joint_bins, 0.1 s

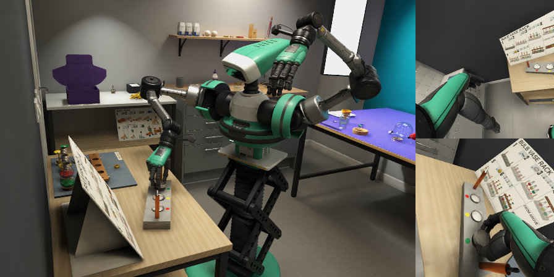R joints 113 51 -117 123 -126 56 -107, 475 -108 64, 0 -1 -100, 97 24 0, 37, tips 15 22 124, 24 74 125, 6 74 125, -10 42 56, -22 42 51. L joints 19 125 34 101 122 -88 28, 370 304 485, 0 0 -100, -100 0 0, 96, tips 15 12 123, 21 -106 124, 4 -106 125, -13 -107 122, -28 -104 102. Torso joints 255. Base. Camera 1292 763 656, -74 -59 -32, -63 77 5

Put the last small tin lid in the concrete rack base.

128 127 128 127 128 128 128 59 128 128 128 128 128 128 128 128 128 128 128 128 128 128 128 128 128 128 128 128 128 128 255 128 128 128 128 128 128 128 128 128 128 128 128 128 128 128 128 128 128 128
